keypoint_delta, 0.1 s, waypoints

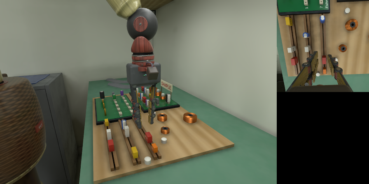R 11 234 434, 0 100 1, 96 0 29, 30. Camera 325, -1 31 95, 100 4 0

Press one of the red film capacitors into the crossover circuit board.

R510511478502501496502500497
